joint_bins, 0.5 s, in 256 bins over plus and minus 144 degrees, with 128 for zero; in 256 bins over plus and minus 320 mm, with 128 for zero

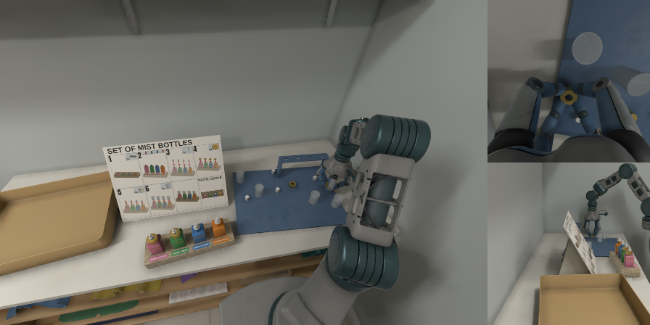R joints 59 -32 30 101 0 49 -81, 503 -324 40, 0 0 -100, 59 81 0, 24, tips 0 -21 156, 22 0 156, 0 22 157, -22 0 156. Torso joints 543. Base. Camera 21 148 719, 70 -13 -70, -18 -98 0

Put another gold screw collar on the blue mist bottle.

127 119 115 137 128 132 114 15 128 128 128 128 128 128 128 128 128 128 128 128 128 128 128 128
